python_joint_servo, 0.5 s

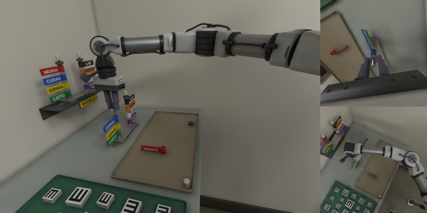R joints 9 96 -93 66 -83 91 -58, 822 261 155, 0 -1 -100, 90 43 -1, 22. Torso joints 657. Camera 256 467 381, 73 -57 -38, -63 -78 -5
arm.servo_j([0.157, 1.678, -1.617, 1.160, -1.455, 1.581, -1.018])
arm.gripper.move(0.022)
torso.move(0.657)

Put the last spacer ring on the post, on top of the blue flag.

arm.servo_j([0.163, 1.675, -1.618, 1.169, -1.458, 1.573, -1.016])
arm.gripper.move(0.000)
